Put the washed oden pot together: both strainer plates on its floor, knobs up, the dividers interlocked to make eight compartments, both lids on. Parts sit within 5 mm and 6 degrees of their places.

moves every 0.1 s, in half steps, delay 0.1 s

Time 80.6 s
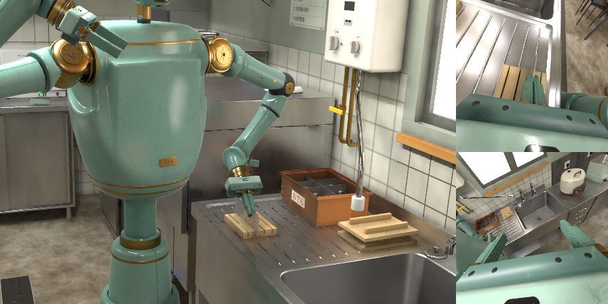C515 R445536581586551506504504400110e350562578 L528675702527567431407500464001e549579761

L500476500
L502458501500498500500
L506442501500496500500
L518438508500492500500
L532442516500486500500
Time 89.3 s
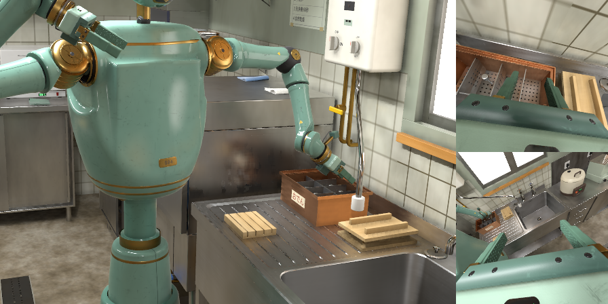C515 R445536581586551506504504400110e350562578 L612653745574561529536500407054e553558763

L539502421510498475540
L540508410507496481520
L538512406503496488500
L538514402500498496500
L538516402497498505500
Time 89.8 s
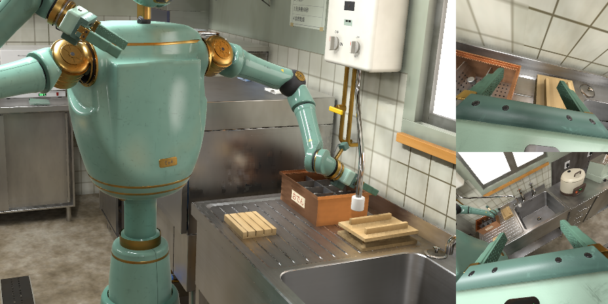C515 R445536581586551506504504400110e350562578 L622654722581547534539500408110e557575751

L535518407495498513500e513534429
L530516416492498518500
L520512438493498517500
L510508462494500510500
L507502481497500505500
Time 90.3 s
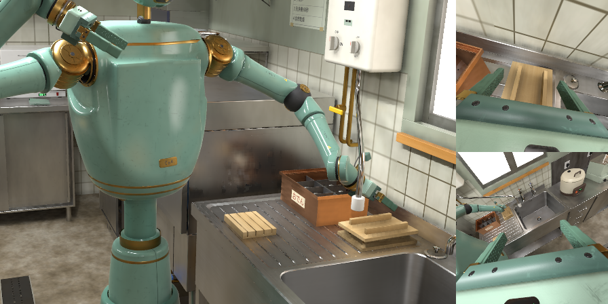C515 R445536581586551506504505400110e350562578 L630659702574558534541500409110e559584734

L502500492498500503500
L500502496
hold
hold
hold
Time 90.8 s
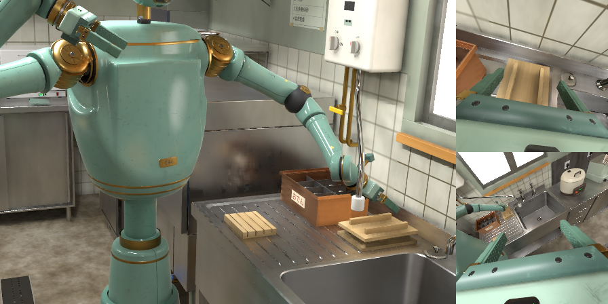C515 R445536581586551506504504400110e350562578 L631659700573560533541500409110e560585732

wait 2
L499506502
L497516501
L495528501
L494538503
L495544504
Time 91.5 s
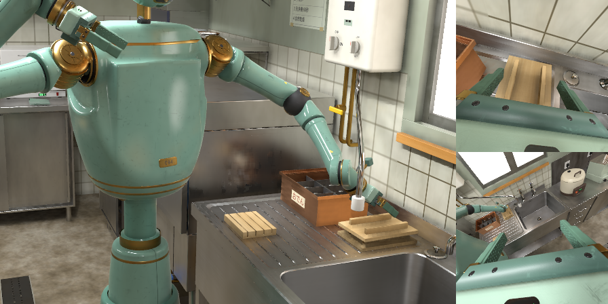C515 R445536581586551506504504400110e350562578 L630664700573560533541500409110e559587731

L496544502500498500500
L496538500
L498530499
L500520500
L499512502
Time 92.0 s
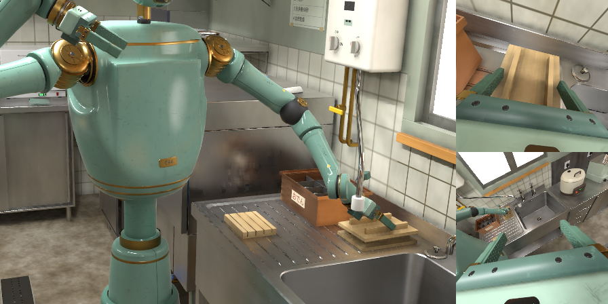C515 R445536581586551506504504400110e350562578 L630674700572560534542500409110e556593725

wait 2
L500498500500500500460
L500498500500500500460
L500498500500500500460
hold
L500500500
hold
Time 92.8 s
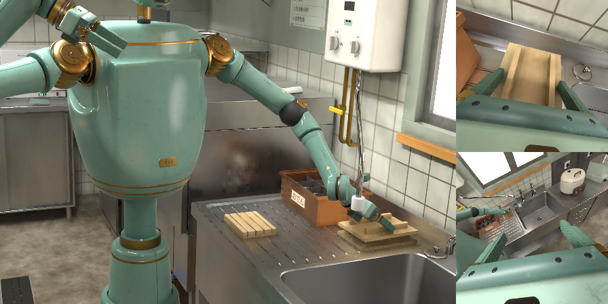C515 R445536581586551506504504400110e350562578 L630675700572560534542500409107e556594724

L500500500500500500460
L500500500500500500490
L500500500500500500490
L500500500500500500490
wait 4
L500488500
L500472500
L501448503
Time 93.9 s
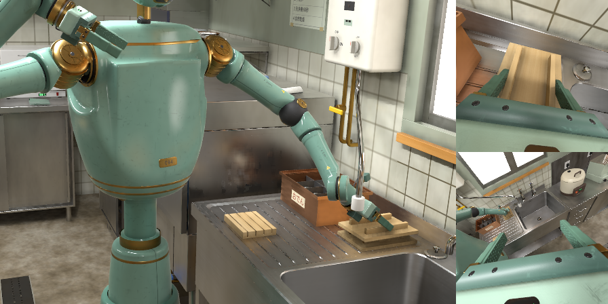C515 R445536581586551506504504400110e350562578 L629674700572560534542500409092e556594725

L498430503
L495424509500504500500
L491428520500506500500
L479446541500512500500
L465466561500516500500
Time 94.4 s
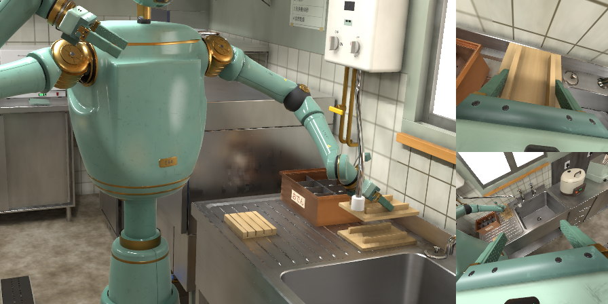C515 R445536581586551506504505400110e350562578 L628657702573561531540500408092e559583737

L454482580501516503500
L447492592501510503500
L443494599501498503500
L442492601501490503500
L443492599501488503500
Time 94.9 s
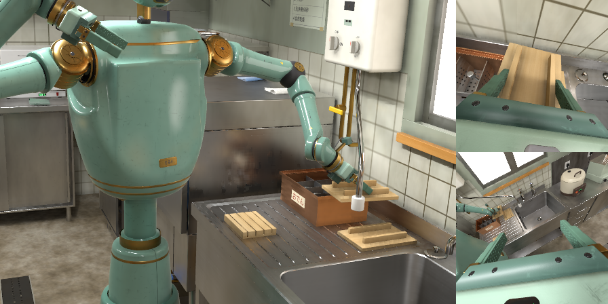C515 R445536581586551506504504400110e350562578 L616652723575562524530500405092e556567757

L443494599501490503500
L446498594
L450500582503498502500
L464500558
L481500533
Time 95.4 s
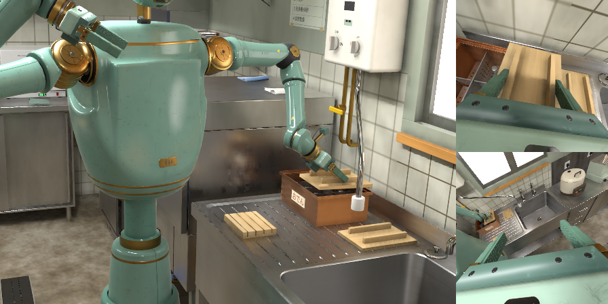C515 R445536581586551506504504400110e350562578 L601651747572563529536502407092e552554765

L491500516499500502500
L495500509
hold
hold
hold
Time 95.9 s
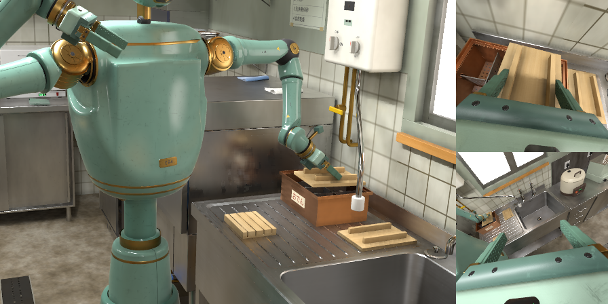C515 R445536581586551506504504400110e350562578 L598651752572563529536502407092e551551766

L500498500
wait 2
L503500490
L507502481
L511504474
L513508470
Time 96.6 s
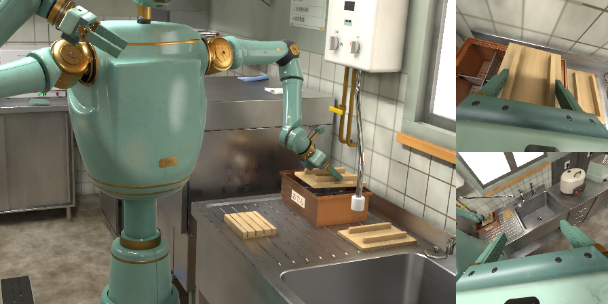C515 R445536581586551506504504400110e350562578 L599652750572563529536502407092e552553766

L510512478502500501500
L508512491
L505510496
L506506497
L505504496
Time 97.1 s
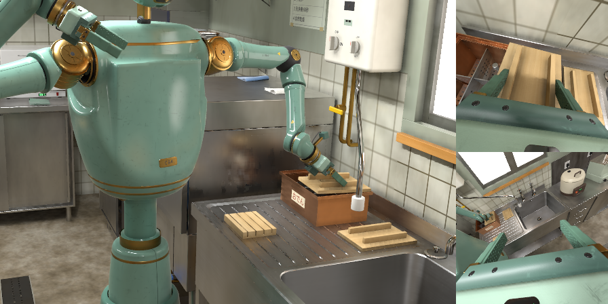C515 R445536581586551506504504400110e350562578 L602655746571563530536503407092e553557764

L502504497499500497500
L500506500499500495500
L500508500499500495500
L499506502499500495500
L497506501500500496500
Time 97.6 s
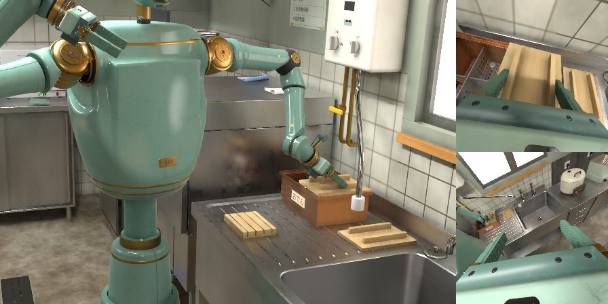C515 R445536581586551506504504400110e350562578 L602657745573561529536501407092e553560763

L497506501499500497500
hold
L499502502500500500500
hold
hold
L500500500
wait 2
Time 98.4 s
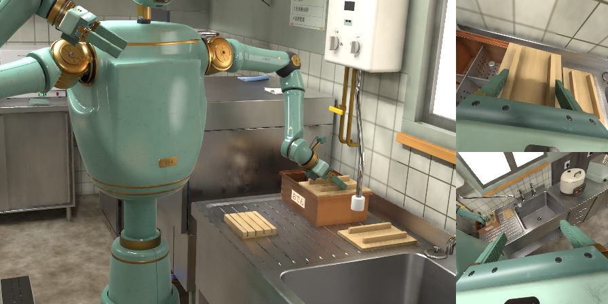C515 R445536581586551506504504400110e350562578 L602658745575560529536500407092e553561763

hold
L500498500
hold
hold
hold
L500498500500500500518
L500500500
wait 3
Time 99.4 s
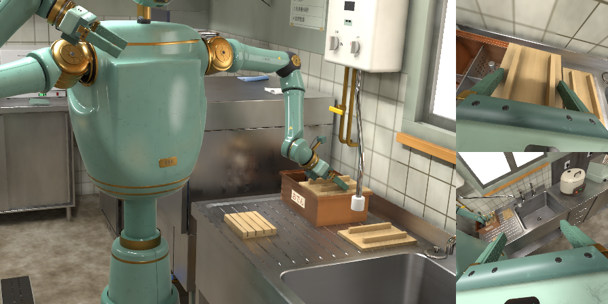C515 R445536581586551506504504400110e350562578 L602658745575560529536500407110e553561763

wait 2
L499494502
L499484502
L504472493
L512460479
L526458459500498500500
L538468439
